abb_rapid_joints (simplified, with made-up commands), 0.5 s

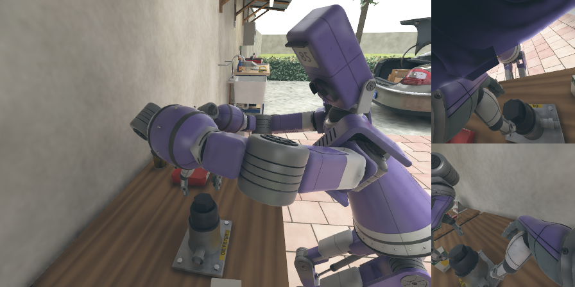R joints 101 11 -55 75 -89 62 -148, 541 162 1056, -47 60 -65, 79 61 0, 75, tips 15 2 125, 21 92 126, 4 92 125, -12 93 122. L joints -27 124 59 82 142 -107 -112, 433 302 1067, 0 0 -100, 75 66 0, 70, tips 15 -5 124, 21 -89 125, 4 -90 125, -12 -90 122. Torso joints 388. Base. Camera 211 748 1428, 34 -84 -42, -93 -37 -1
T_ROB_R: MoveAbsJ [101.0,10.6,-55.0,75.4,-88.9,62.0,-148.2], v10, fine, tool0;
T_ROB_R: g_MoveTo 74.8;
T_ROB_R: Set_thumb [15.0,2.0,124.7];
T_ROB_R: Set_index [21.0,91.6,125.7];
T_ROB_R: Set_middle [4.0,91.9,125.3];
T_ROB_R: Set_ring [-12.4,92.5,121.6];
T_ROB_L: MoveAbsJ [-26.5,123.9,59.3,82.0,142.3,-107.2,-112.3], v10, fine, tool0;
T_ROB_L: g_MoveTo 69.7;
T_ROB_L: Set_thumb [15.1,-4.9,124.4];
T_ROB_L: Set_index [21.0,-89.1,125.3];
T_ROB_L: Set_middle [4.1,-90.0,125.3];
T_ROB_L: Set_ring [-12.4,-89.8,121.6];
Set_torso [388.4];
Set_base [0.0,0.0,0.0];

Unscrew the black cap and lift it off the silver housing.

T_ROB_R: MoveAbsJ [101.0,10.7,-55.0,75.7,-89.1,61.9,-147.8], v10, fine, tool0;
T_ROB_R: g_MoveTo 75.1;
T_ROB_R: Set_thumb [15.2,1.8,124.8];
T_ROB_R: Set_index [21.0,91.5,125.6];
T_ROB_R: Set_ring [-12.5,92.3,121.7];
T_ROB_L: MoveAbsJ [-28.6,122.8,58.2,84.7,140.4,-103.7,-113.0], v60, fine, tool0;
T_ROB_L: g_MoveTo 39.6;
T_ROB_L: Set_thumb [15.2,-20.3,124.5];
T_ROB_L: Set_index [20.9,-71.5,125.4];
T_ROB_L: Set_middle [4.1,-72.5,125.4];
T_ROB_L: Set_ring [-12.4,-72.2,121.6];
